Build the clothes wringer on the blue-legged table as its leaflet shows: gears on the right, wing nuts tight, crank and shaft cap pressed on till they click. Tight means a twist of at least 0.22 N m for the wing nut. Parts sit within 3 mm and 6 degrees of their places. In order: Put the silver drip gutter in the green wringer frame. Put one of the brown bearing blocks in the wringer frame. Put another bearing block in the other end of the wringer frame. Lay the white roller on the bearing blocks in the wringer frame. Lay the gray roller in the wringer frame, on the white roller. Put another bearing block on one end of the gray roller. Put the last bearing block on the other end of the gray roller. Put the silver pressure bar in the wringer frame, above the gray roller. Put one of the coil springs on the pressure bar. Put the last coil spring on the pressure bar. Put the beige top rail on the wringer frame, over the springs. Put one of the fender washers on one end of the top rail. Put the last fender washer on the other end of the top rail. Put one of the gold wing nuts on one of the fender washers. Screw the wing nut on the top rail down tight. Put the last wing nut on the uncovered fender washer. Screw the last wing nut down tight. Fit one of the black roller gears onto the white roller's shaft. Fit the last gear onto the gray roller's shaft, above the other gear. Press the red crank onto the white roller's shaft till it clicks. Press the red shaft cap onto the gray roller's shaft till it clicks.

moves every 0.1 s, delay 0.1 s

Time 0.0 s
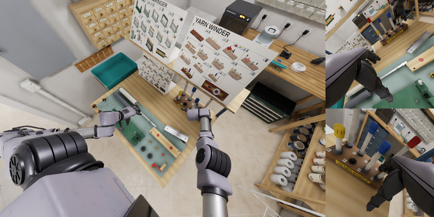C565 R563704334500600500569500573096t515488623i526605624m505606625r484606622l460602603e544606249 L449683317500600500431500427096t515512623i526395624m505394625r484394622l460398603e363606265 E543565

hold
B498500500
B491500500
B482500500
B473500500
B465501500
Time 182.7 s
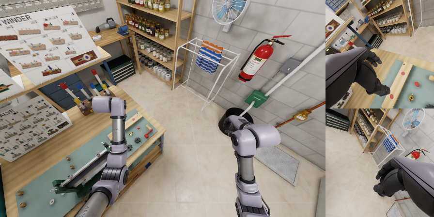C555 R590641317502600505514495599016t515531624i522563625m505562625r489540566l473538559e587648229 L432645351499600500525500403072t515497625i524410625m505410625r489460566l473462559e450638259 E500555

L494528499500491500500
L492541499500486500500
L491546499501484500500
L491549498501484500500
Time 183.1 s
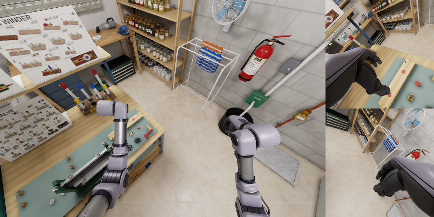C555 R590641317502600505514495599016t515531624i522563625m505562625r489540566l473538559e587648229 L430655351500600499536499407072t515497625i524410625m505409625r489460566l473462559e450641256 E500555

L491551498500483500500
L490550498500483500500
L491548499501484501500
L492543498501485501500
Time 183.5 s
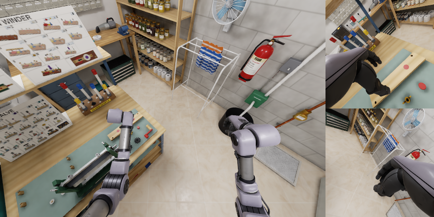C555 R590641317502600505514495599016t515531624i522563625m505562625r489540566l473538559e587648229 L426675350501600499557499418072t515497625i524410625m505409625r489460566l473462559e450644251 E500555

L494535498501488500500
L496519500501493500500
hold
hold
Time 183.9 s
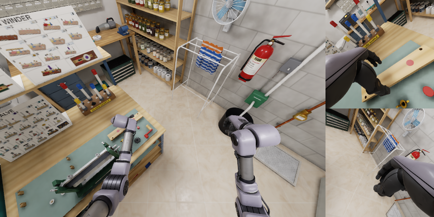C555 R590641317502600505514495599016t515531624i522563625m505562625r489540566l473538559e587648229 L423690349500600500570500429072t515497625i524410625m505409625r489460566l473462559e450644250 E500555

hold
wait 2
L500500499
hold
hold
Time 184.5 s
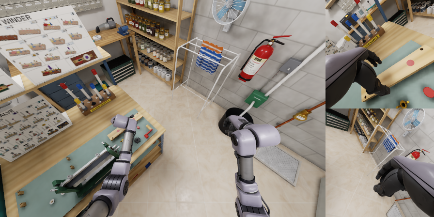C555 R590641317502600505514495599016t515531624i522563625m505562625r489540566l473538559e587648229 L423690349500600500570500429072t515497625i524410625m505409625r489460566l473462559e450644250 E500555

hold
L503509505
L505519510
L506525512
L505525509
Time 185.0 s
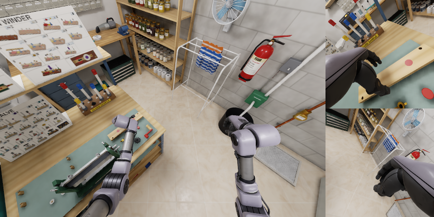C555 R590641317502600505514495599016t515531624i522563625m505562625r489540566l473538559e587648229 L424694351500600500570500429072t515497625i524410625m505409625r489460566l473462559e450643252 E500555

L503523505
L501520502
L499513500
hold
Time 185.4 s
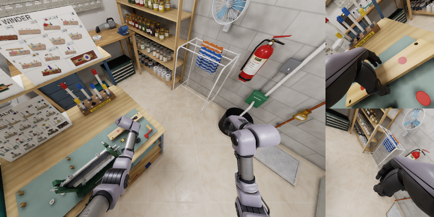C555 R590641317502600505514495599016t515531624i522563625m505562625r489540566l473538559e587648229 L426703354500600500570500429072t515497625i524410625m505409625r489460566l473462559e450640256 E500555

hold
hold
Lt500499500i500502500m500502500
Lt500496500i499505500m500505500
Li499505500
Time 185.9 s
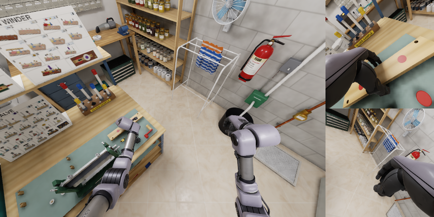C555 R590641317502600505514495599016t515531624i522563625m505562625r489540566l473538559e587648229 L426705354500600500570500429072t515497625i524410625m505410625r489460566l473462559e450641256 E500555

Lt500496500i499505500m500505500
Lt500496500i500505500m500505500
Lt500496500i500505500m500505500
Lt500496500i500501500m500505500
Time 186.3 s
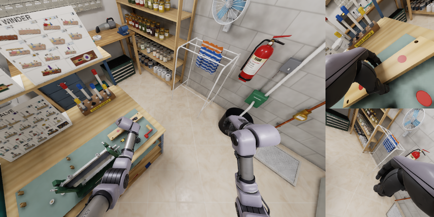C555 R590641317502600505514495599016t515531624i522563625m505562625r489540566l473538559e587648229 L426705354500600500570500429060t515492625i524417625m505416625r489460566l473462559e450641256 E500555

Lt500496500i500499500m500499500
Lt500494500i500504500m500503500
Lt501478497i499512499m500511498r500500498l500500498
Lt503463491i498520497m500519495r500500497
Lt504458488i498522496m500521494r500500497l500500497
L500498500t504457487i498524495m500523493r500500497
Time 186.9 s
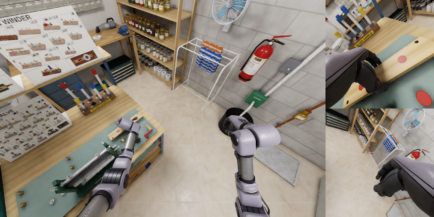C555 R590641317502600505514495599016t515531624i522563625m505562625r489540566l473538559e587648229 L426705354500600500570500429052t515487624i523420625m505420625r489460564l473462558e450641256 E500555

L500488500r500500497l500500498
L500475500500501500500r500500497l500500498
L498464499500502500500r500500497l500500498
L496456495499503500500
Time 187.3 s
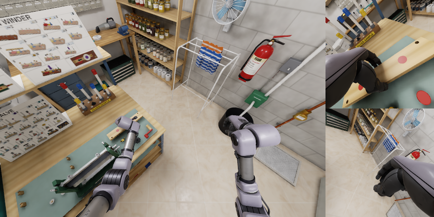C555 R590641317502600505514495599016t515531624i522563625m505562625r489540566l473538559e587648229 L426700354500600500570500428052t514487625i523420625m505420625r489460560l473462555e450641255 E500555

L494452491499505500500t505457486r500499498l500499498
L493451489500506500500
L493451488500507500500
L493452488499507500500r500499498l500499499
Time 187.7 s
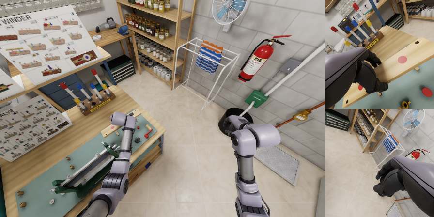C555 R590641317502600505514495599016t515531624i522563625m505562625r489540566l473538559e587647229 L424681350500600501565500424052t514487625i523420625m505420625r488459558l473462552e449644251 E500555

L492450488499507500500
L492450488500507500500
L492450488500507500500
L492451488499507500500
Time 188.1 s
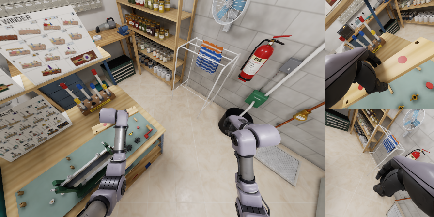C555 R590641317502600505514495599016t515531624i522563625m505562625r489540566l473538559e587647229 L421661345500600501557500418052t514487624i523420625m505420625r488458556l472461552e446645250 E500555

L492457490499506500500
L494465492500505500500
L497479495
hold
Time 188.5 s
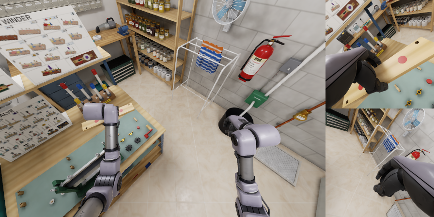C555 R590641317502600505514495599016t515531624i522563625m505562625r489540566l473538559e587648229 L418644340500600501550501413052t514487624i523420625m505420625r488458556l472461552e442642254 E500555

Lt506457486r500499500l500499499
hold
B499500501
B492499508
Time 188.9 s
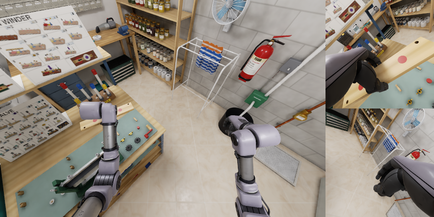C555 R590641317502600505514495599016t515531624i522563625m505562625r489540566l473538559e587648229 L418642340500600500549500413052t515487624i523420625m505420625r488457556l472460551e441642254 E500555

B478496521
B463492536
B451489548
B444487555
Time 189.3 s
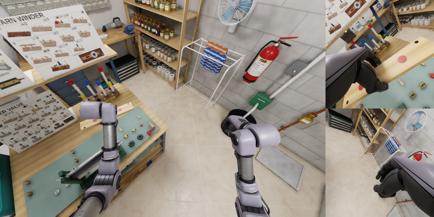C556 R592646314502600505512495599016t515531624i522563625m505562625r489540566l473538559e592652226 L420647333500600500552500414052t515487624i523420625m505420625r488457556l472460551e446646248 E500555

B443487556
B448488551
B456491543
B470494530
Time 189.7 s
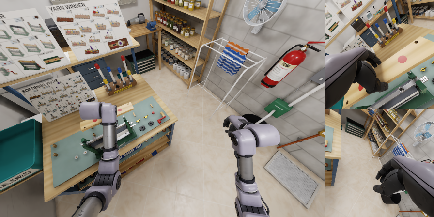C555 R588641311502600504513495599016t515531624i522563625m505562625r489540566l473538559e587648224 L416642331500600500551500414052t515487624i523420625m505420625r488457556l472460551e441642246 E500555

B486497515
hold
hold
hold
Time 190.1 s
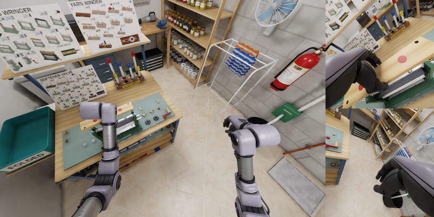C555 R590640316503600505514495599016t515531624i522563625m505562625r489540566l473538559e588646229 L418641338500600501550501413052t515487624i523420625m505420625r488457556l472460551e442640253 E500555

hold
hold
L501506500
L501514499
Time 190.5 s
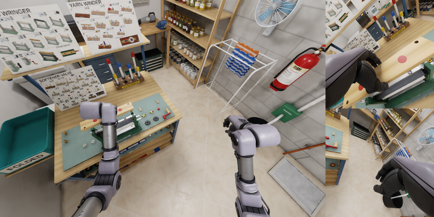C554 R590640315502600505514495599016t515531624i522563625m505562625r489540566l473538559e588646228 L418641338500600500550500413052t515487624i523420625m505420625r488457556l472460551e442640252 E500555

L501518499
L500516500
L500509501
hold
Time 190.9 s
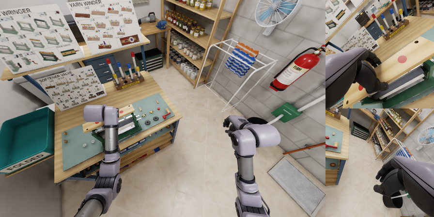C554 R590640315502600505514495599016t515531624i522563625m505562625r489540566l473538559e588646228 L418647338500600500550500413052t515487624i523420625m505420625r488457556l472460551e443642249 E500555

hold
hold
hold
L499500500500501499500
L499501500
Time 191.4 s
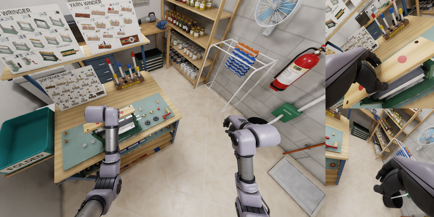C554 R590640315502600505514495599016t515531624i522563625m505562625r489540566l473538559e588646228 L418648338500600500550500413052t515487624i523420625m505420625r488457556l472460551e443643249 E500555

hold
L500500500
L500503500
L499508500
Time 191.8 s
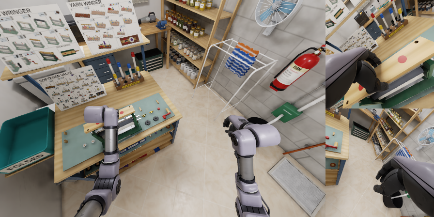C554 R590640315502600505514495599016t515531624i522563625m505562625r489540566l473538559e588646228 L418649338501600500549500413052t515487624i523420625m505420625r488457556l472460551e442643248 E500555

L500514500
L500518500
L500518500
L500515500
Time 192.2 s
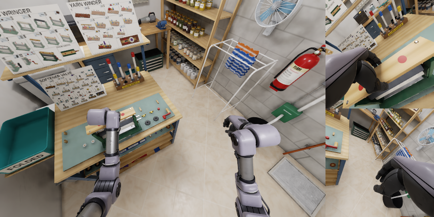C554 R590640315502600505514495599016t515531624i522563625m505562625r489540566l473538559e588646228 L418655338501600500549500413052t515487624i523420625m505420625r488457556l472460551e442644246 E500555

L500508501
L500503500
hold
hold
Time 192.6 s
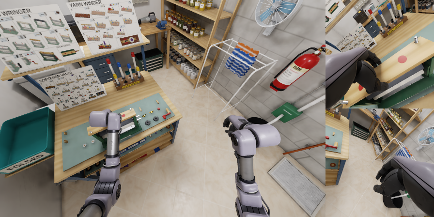C554 R590640315502600505514495599016t515531624i522563625m505562625r489540566l473538559e588646228 L418658338501600500549500413052t515487624i523420625m505420625r488457556l472460551e442645244 E500555

hold
L500500500t503471494i499516498m500515497
Lt501493500i500504500m500504500
Lt500501500i500499500m500499500
hold
Li500499500m500499500
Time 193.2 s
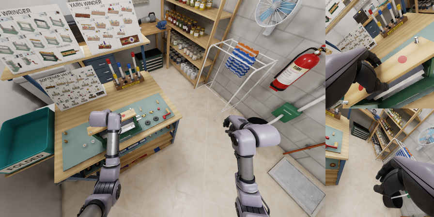C554 R590640315502600505514495599016t515531624i522563625m505562625r489540566l473538559e588646228 L418658338501600501549500413055t515489625i524419626m505419626r488457556l472460551e442645244 E500555

Lt500500499i500499500m500499500
Lt500503500i500497500m500497500
Lt500507500i501493500m500493500r500501504l500501503
Lt500508500i501491500m500491500r500501505l500501504
Lt500504500i500495500m500495500r500501505l500501504
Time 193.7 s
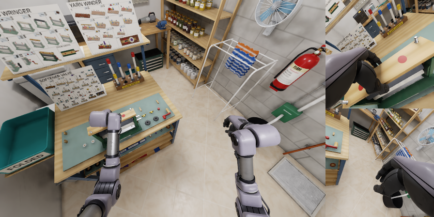C554 R590640315502600505514495599016t515531624i522563625m505562625r489540566l473538559e588646228 L418658338501600501549500413063t515493624i524415626m505415625r488458557l472460551e442645244 E500555

L500496500t501500500i500499500m500499500r500501505l500501505
L500485500t500498500i500502500m500502500r500501505
L500475500r500501504l500501503
L499470500t500499500l500501502
